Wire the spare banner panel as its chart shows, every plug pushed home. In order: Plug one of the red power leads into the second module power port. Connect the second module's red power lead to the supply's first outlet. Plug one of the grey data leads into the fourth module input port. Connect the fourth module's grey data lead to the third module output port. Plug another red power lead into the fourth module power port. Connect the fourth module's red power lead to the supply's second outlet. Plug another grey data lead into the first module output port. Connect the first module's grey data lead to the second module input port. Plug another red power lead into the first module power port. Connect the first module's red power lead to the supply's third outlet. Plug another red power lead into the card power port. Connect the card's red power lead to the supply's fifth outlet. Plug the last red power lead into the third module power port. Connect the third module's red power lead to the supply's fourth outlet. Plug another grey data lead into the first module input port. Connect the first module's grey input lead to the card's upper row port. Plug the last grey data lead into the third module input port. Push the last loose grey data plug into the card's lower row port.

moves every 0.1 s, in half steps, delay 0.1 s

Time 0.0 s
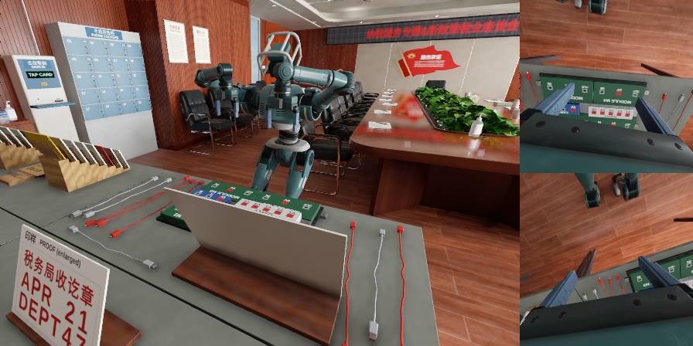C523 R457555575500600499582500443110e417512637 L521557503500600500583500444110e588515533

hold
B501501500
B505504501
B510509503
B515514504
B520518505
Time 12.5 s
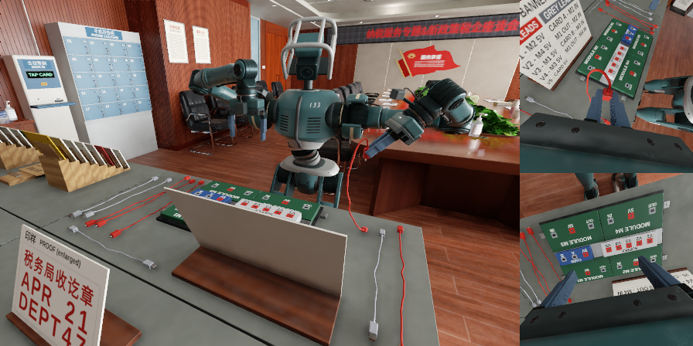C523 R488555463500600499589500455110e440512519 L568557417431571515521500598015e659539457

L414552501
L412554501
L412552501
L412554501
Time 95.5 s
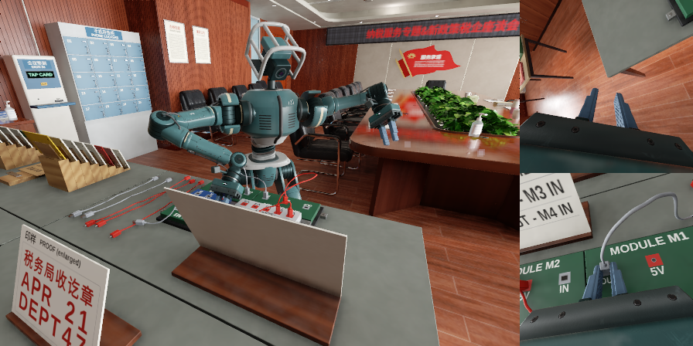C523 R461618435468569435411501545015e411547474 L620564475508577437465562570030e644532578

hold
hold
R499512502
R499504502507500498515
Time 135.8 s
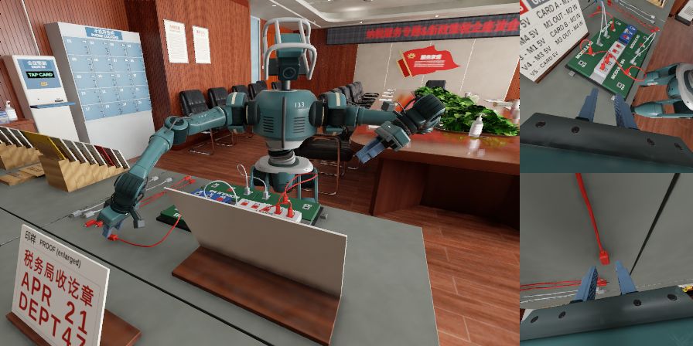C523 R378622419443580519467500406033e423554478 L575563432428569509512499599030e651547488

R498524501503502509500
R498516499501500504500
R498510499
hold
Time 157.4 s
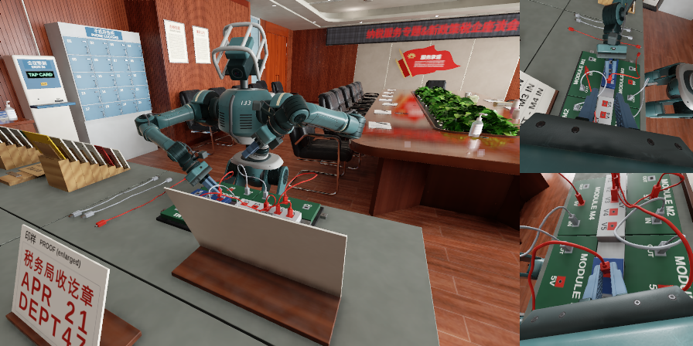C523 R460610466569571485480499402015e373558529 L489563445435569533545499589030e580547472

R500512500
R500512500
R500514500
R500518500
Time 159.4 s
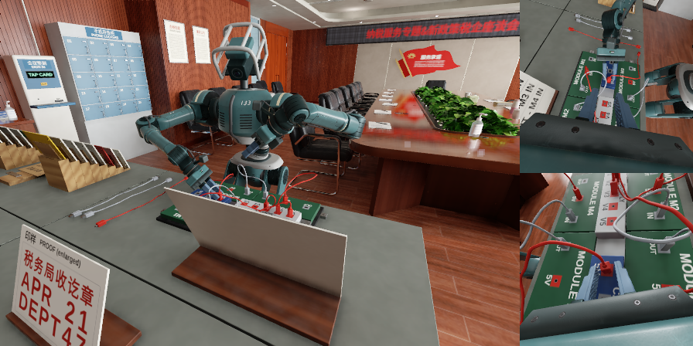C523 R459613466568572486480500402030e373559529 L489563445435569533545499589030e580547472

R467460507
R452442508500502500503
R441428516
R432422523501500502500
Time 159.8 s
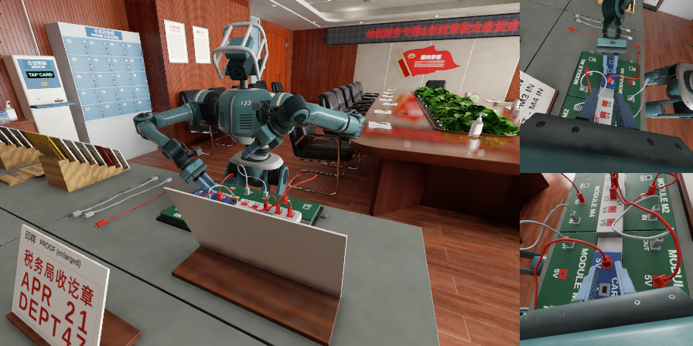C523 R452604467568572485479499402033e367554535 L489563445435569533545499589030e580547472

R433430540507502511500
R444448562515504521500
R454472589521508534500e477424543
R461492609525510543500
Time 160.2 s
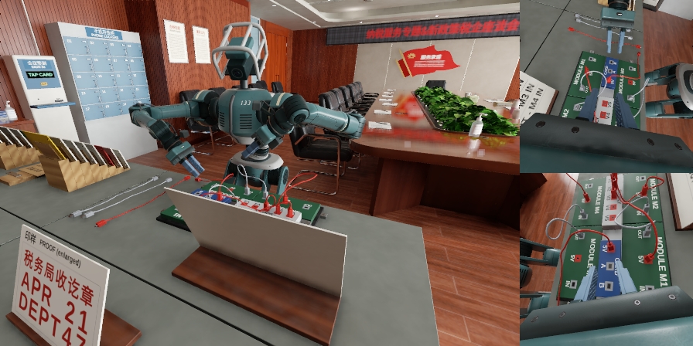C523 R439591477560579488477503403033e360542545 L489563445435569534545499589030e580547472

R465504621527512550500
R466510626528514552500
R466520626527516554500
R467532622525516556500
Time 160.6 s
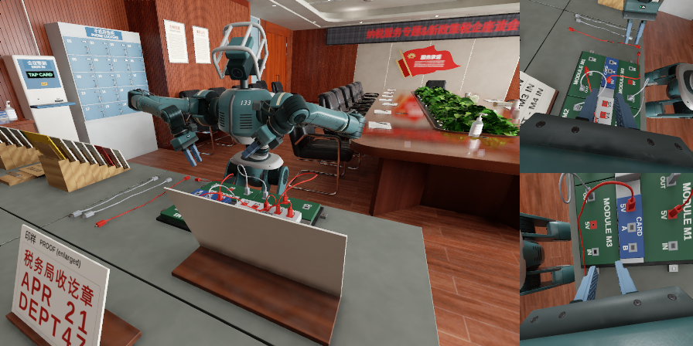C523 R431591502528596500465511407033e359528550 L489563445435569534545499589030e580547472

R468550612522516557500e531458468
R470566600521514556500
R474574580516514551500
R479574563513512546500
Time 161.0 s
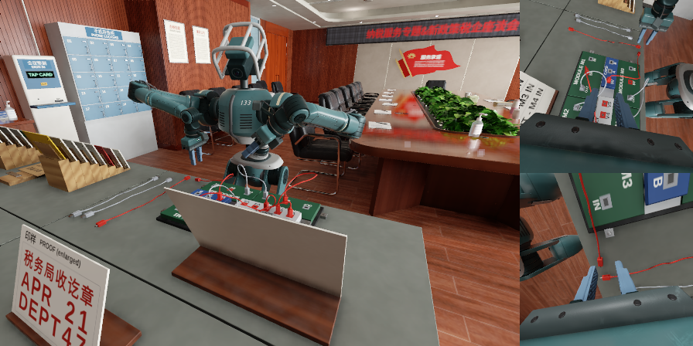C523 R424605526486598515449506414033e366523541 L489563445435569533545499589030e580547472

R487558542510508535500
R492538525506506523500
R497520511
R499508504501500504500
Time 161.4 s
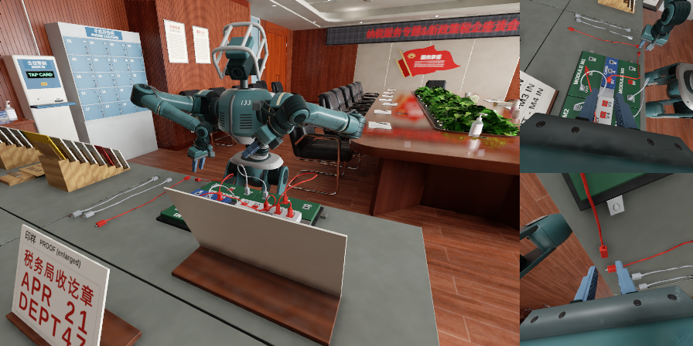C523 R422614532469593520445500417033e374527530 L489563445435569533545499589030e580547472

R500500500
R500500500500500500500
hold
R500508500501504502500
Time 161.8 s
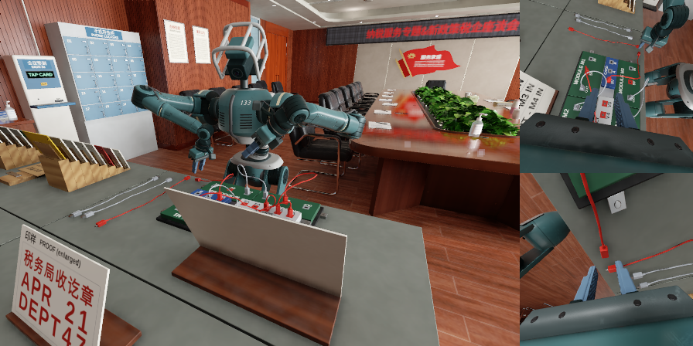C523 R422614532468593520445499417033e374527529 L489563445435569533545499589030e580547472

R500518500506508506500
R499532502509510511500
R499540502511512514500e529528465
R500538500507512511500
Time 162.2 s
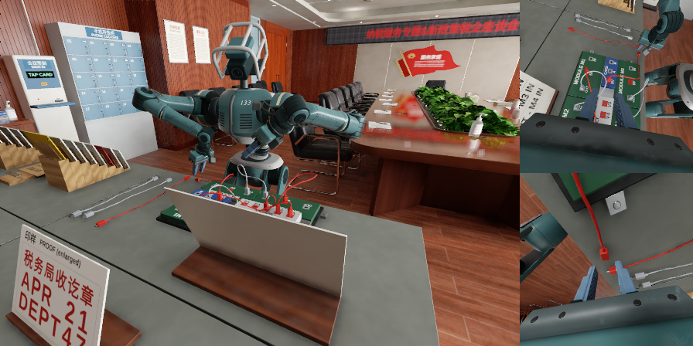C523 R422619533465590526440500420033e378532524 L489563445435569533545499589030e580547472

R501530498505508506500
R500522500
R500514500
hold
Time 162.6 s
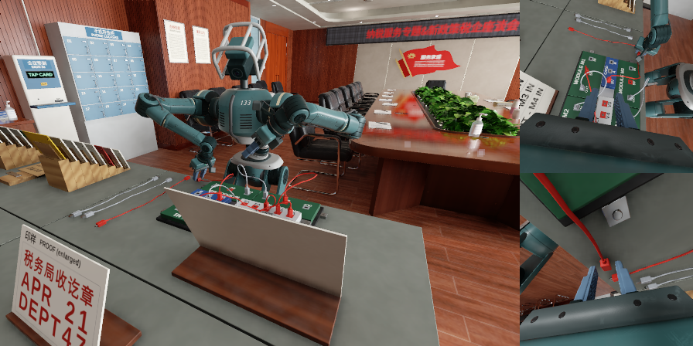C523 R422625533463587531436500423033e380535522 L489563445435569533545499589030e580547472

R500502500
R500500500500500500467
hold
hold
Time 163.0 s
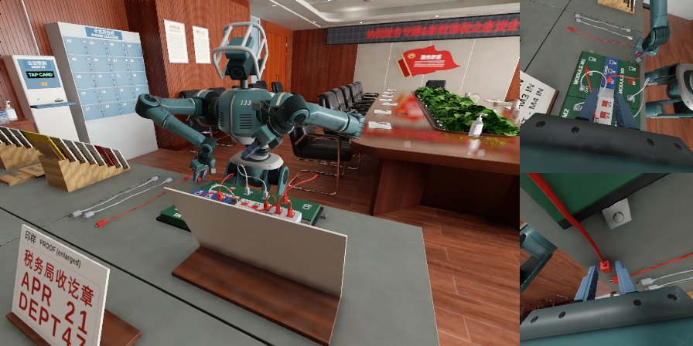C523 R422625533463587531436500423024e380535522 L489563445435569533545499589030e580547472

hold
hold
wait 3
R500492500
R501482498
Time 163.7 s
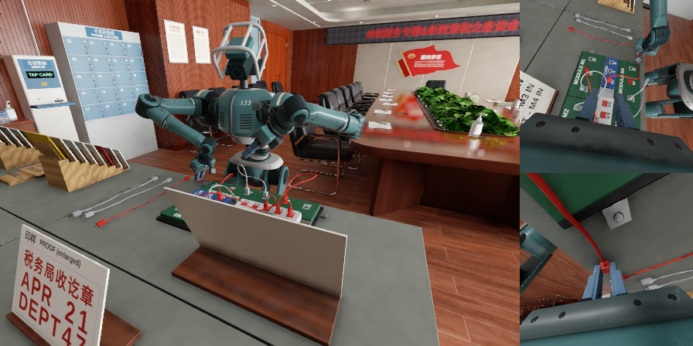C523 R422625533463587531436500423014e380535522 L489563445435569533545499589030e580547472

R507464492494502500500
R514450481486506498500
R524436468476510497500
R532428455468512495500
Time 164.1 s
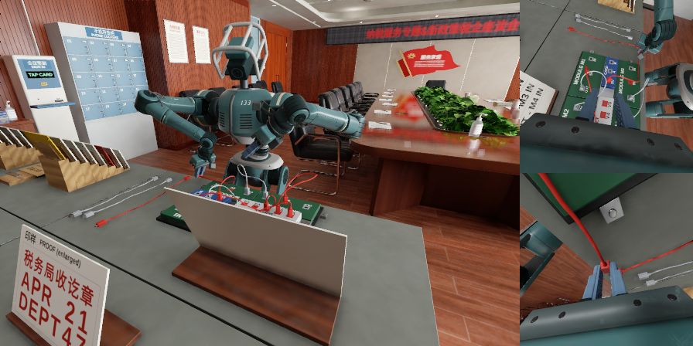C523 R424617530464590526434495425014e380528524 L489563445435569533545499589030e580547472

R542426446462514493500
R547430435459514490500
R552440430460514488500e521452506
R559446424460516488500
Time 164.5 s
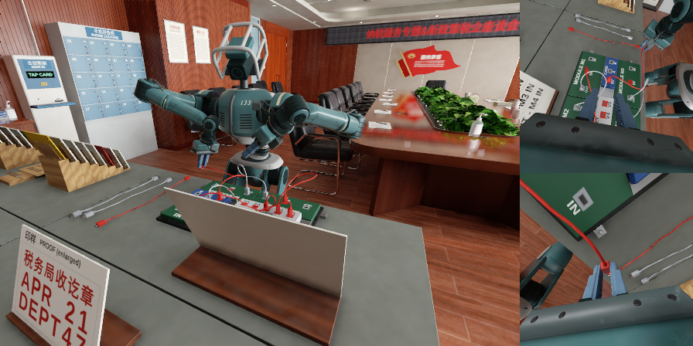C523 R433601518471596503426480435014e382516527 L489563445435569533545499589030e580547472

R562454420462516486500
R562460419463516485500
R563462417463514483500
R565462415464514481500
